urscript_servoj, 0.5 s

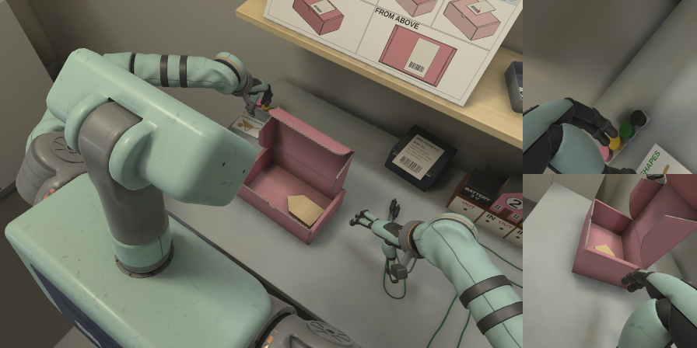R joints 42 84 -40 128 113 -63 9, 374 -220 886, -21 1 -98, 50 86 -10, 81, tips 13 -31 89, 18 110 90, 3 110 91. L joints 64 61 -59 102 68 -73 76, 579 214 856, -1 -1 -100, -100 9 1, 38, tips 13 -14 104, 18 -64 105, 4 -65 105. Torso joints 208. Base. Camera -15 -226 1653, 45 32 -83, 59 -81 0
servoj([0.7295, 1.4697, -0.7030, 2.2371, 1.9723, -1.1005, 0.1606]) # right
rq_move(0) # right
set_thumb([0.013, -0.031, 0.089]) # right
set_index([0.018, 0.110, 0.090]) # right
set_middle([0.003, 0.110, 0.091]) # right
servoj([1.1121, 1.0703, -1.0281, 1.7866, 1.1853, -1.2773, 1.3332]) # left
rq_move(136) # left
set_thumb([0.013, -0.014, 0.104]) # left
set_index([0.018, -0.064, 0.105]) # left
set_middle([0.004, -0.065, 0.105]) # left
set_torso([0.208])
set_base([0.000, 0.000, 0.0000])

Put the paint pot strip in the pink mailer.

servoj([0.7285, 1.4695, -0.7027, 2.2362, 1.9733, -1.0998, 0.1587]) # right
set_thumb([0.014, -0.031, 0.089]) # right
servoj([1.1168, 1.0498, -1.0334, 1.7814, 1.1523, -1.3040, 1.3818]) # left
set_base([0.000, 0.000, -0.0002])
